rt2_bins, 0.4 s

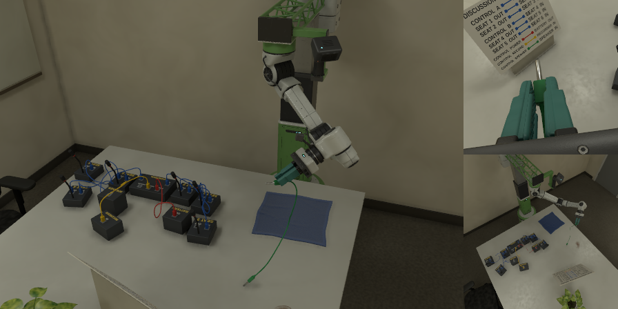R 935 187 469, 52 -68 -52, -80 -61 0, 14. Base. Camera 2142 511 1314, -79 -33 -51, -36 93 -3

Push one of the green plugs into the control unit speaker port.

0 80 201 194 126 125 136 255 128 128 128
